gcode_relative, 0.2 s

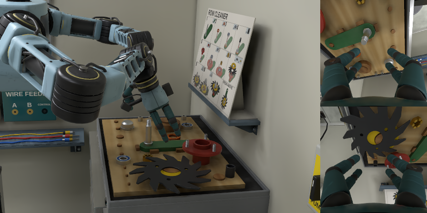R 451 -199 175, 42 -1 -91, 1 100 0, 56, tips 18 -36 131, 19 36 131, -19 36 131, -19 -36 131. L 419 65 167, 9 17 -98, -94 34 -2, 56, tips 19 36 131, 19 -36 131, -19 -36 131, -19 36 131. Base. Camera 217 -1198 563, 19 93 -30, 98 -19 4

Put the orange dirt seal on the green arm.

T1 G91 G1 X0.4 Y0.1 Z-0.2 A0.0 B0.0 C0.0 S56.6
T2 G91 G1 X11.5 Y51.2 Z2.8 A3.3 B-2.0 C-20.2 S56.7
